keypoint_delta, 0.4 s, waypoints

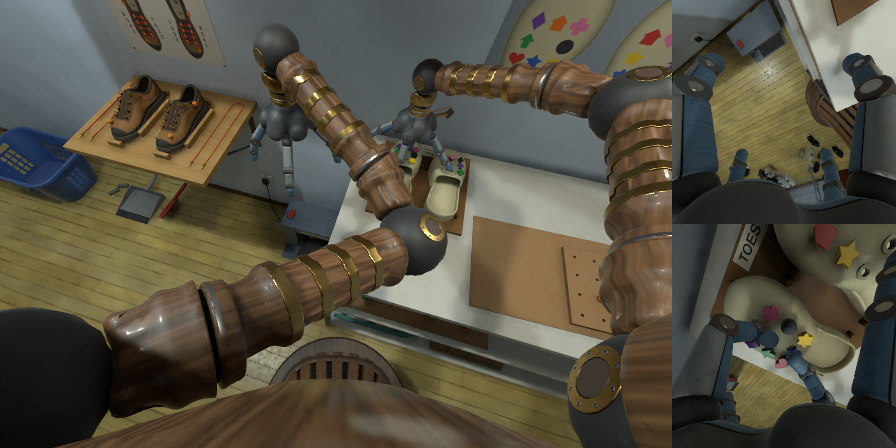R 233 752 682, 0 100 0, -47 0 -88, 25, tips 0 -24 163, 144 0 159, 0 21 160, -146 0 158. L -107 597 534, 0 100 0, 100 0 -4, 195, tips 0 110 179, 110 0 179, 0 -110 179, -110 0 179. Base. Camera 855, 0 88 48, 100 0 0

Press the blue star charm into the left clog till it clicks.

R499512498503500504498500496t500501500i502500498m500505505r500500500 L500500501 B500500500
